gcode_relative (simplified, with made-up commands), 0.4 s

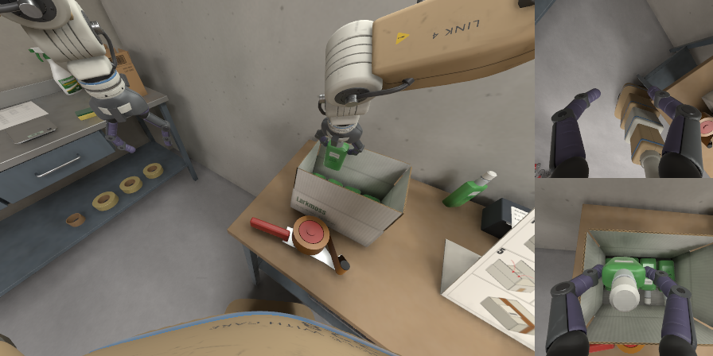R 525 -170 234, 48 -27 -83, -48 -87 1, 54, tips 0 -36 146, 0 35 146. L 442 334 280, 17 7 -98, 38 -92 0, 70, tips 0 44 146, 0 -43 146. Base. Head 4 48. Camera 98 7 563, 66 5 -75, 7 -100 0

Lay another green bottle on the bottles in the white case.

T1 G91 G1 X11.7 Y-4.8 Z-59.9 A0.0 B0.0 C0.0 S38.6
T2 G91 G1 X0.0 Y0.0 Z0.0 A0.0 B0.0 C0.0 S69.9
